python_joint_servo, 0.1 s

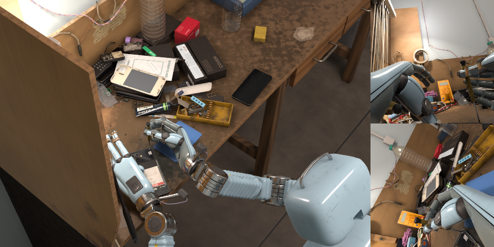R joints 76 15 -26 106 -29 -87 154, 777 -4 856, 81 56 15, 58 -75 -31, 4, tips 18 76 127, 24 94 124, 7 100 128, -11 108 123, -28 111 106. L joints 63 50 -22 109 0 -35 81, 791 80 822, 59 -55 -59, -73 -6 -68, 108, tips 15 -30 126, 25 -155 128, 6 -155 127, -9 -63 72, -21 -61 62. Torso joints 70. Camera 79 683 2145, 39 -47 -79, -77 -64 0
right.servo_j([1.333, 0.255, -0.458, 1.842, -0.512, -1.514, 2.685])
right.gripper.move(0.004)
right.move_thumb(0.018, 0.076, 0.127)
right.move_index(0.024, 0.094, 0.124)
right.move_middle(0.007, 0.100, 0.128)
right.move_ring(-0.011, 0.108, 0.123)
right.move_little(-0.028, 0.111, 0.106)
left.servo_j([1.099, 0.877, -0.386, 1.904, -0.001, -0.613, 1.407])
left.gripper.move(0.108)
left.move_thumb(0.015, -0.030, 0.126)
left.move_index(0.025, -0.155, 0.128)
left.move_middle(0.006, -0.155, 0.127)
left.move_ring(-0.009, -0.063, 0.072)
left.move_little(-0.021, -0.061, 0.062)
torso.move(0.070)

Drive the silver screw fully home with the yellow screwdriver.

right.servo_j([1.337, 0.253, -0.451, 1.843, -0.505, -1.516, 2.681])
right.gripper.move(0.000)
right.move_thumb(0.019, 0.083, 0.125)
right.move_index(0.023, 0.086, 0.121)
right.move_middle(0.008, 0.100, 0.127)
left.servo_j([1.097, 0.874, -0.385, 1.902, -0.007, -0.609, 1.407])
left.move_thumb(0.014, -0.029, 0.126)
left.move_ring(-0.010, -0.063, 0.071)
left.move_little(-0.020, -0.061, 0.062)
